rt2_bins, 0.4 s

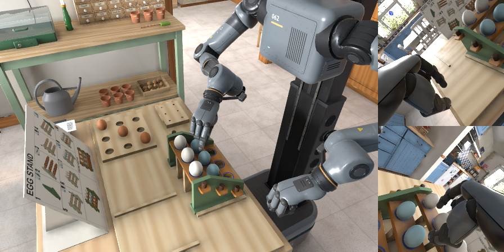R 504 90 189, 29 12 -95, 75 59 31, 30, tips 17 14 123, 26 78 125, 6 44 70, -13 40 64. L 431 389 154, 13 -4 -99, -94 32 -13, 10, tips 17 -27 123, 25 -64 125, 6 -44 75, -13 -40 66. Base. Camera 840 681 812, -34 -69 -63, -89 45 -2

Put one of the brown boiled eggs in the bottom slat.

0 144 56 142 103 122 133 177 128 128 128 128 128 128 128 127 129 128 128 129 128 128 128 128 128 128 229 128 128 128 128 128 128 128 128 128 128 128 128 128 128 128
